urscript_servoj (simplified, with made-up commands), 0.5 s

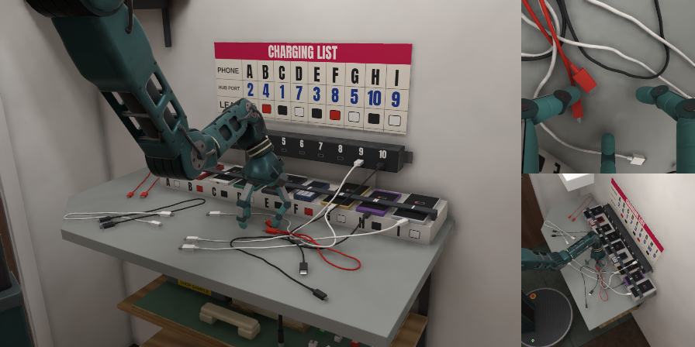R joints -30 27 72 -31 -95 -115, 474 181 26, -22 2 -98, -72 67 18, 75, tips 0 -46 152, 40 23 152, -40 23 153. Torso joints 756. Base. Camera -127 -645 491, 57 76 -33, 79 -61 -3
servoj([-0.5166, 0.4791, 1.2621, -0.5335, -1.6631, -2.0061])
rq_move(126)
set_thumb([0.000, -0.046, 0.152])
set_index([0.040, 0.023, 0.152])
set_middle([-0.040, 0.023, 0.153])
set_torso([0.756])
set_base([0.000, 0.000, 0.0000])

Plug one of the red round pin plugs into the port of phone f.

servoj([-0.6052, 0.4809, 1.2573, -0.5362, -1.7049, -1.9287])
rq_move(127)
set_thumb([0.000, -0.045, 0.152])
set_middle([-0.040, 0.022, 0.153])
